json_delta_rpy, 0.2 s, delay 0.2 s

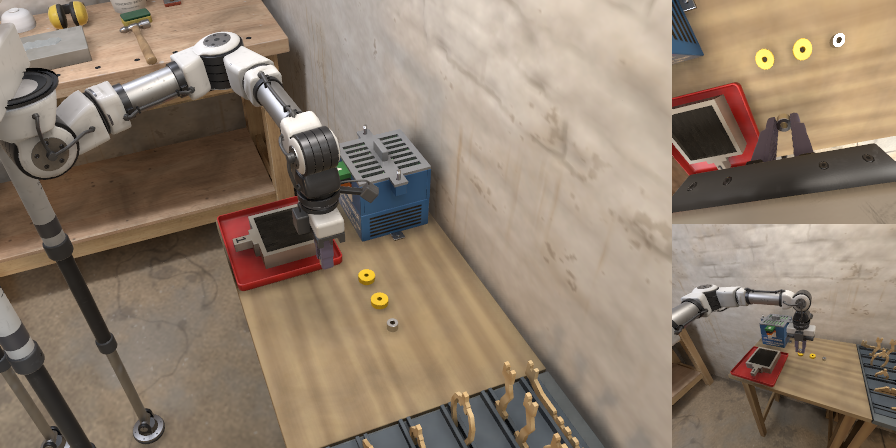R 702 -177 107, 0 -1 -100, 19 -98 1, 19. Base. Camera 653 -978 865, 7 76 -65, 99 -14 -6

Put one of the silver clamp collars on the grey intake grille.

{"arm": {"position": {"x": 17.3, "y": 42.3, "z": 17.1}, "grip": 0.08}}
